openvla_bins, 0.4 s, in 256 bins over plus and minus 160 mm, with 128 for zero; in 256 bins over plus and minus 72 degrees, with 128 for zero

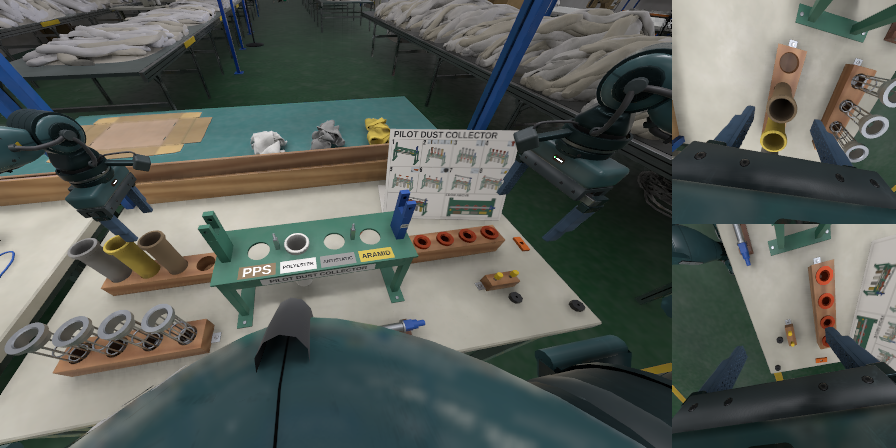R 351 -27 412, 0 67 74, -16 -73 66, 110. L -448 -5 506, 0 66 75, 17 74 -65, 78. Base. Head -10 48. Camera 619, 0 -67 -75

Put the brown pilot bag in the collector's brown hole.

128 128 128 128 128 128 255 121 134 134 128 128 128 182 128 128 128 128 128
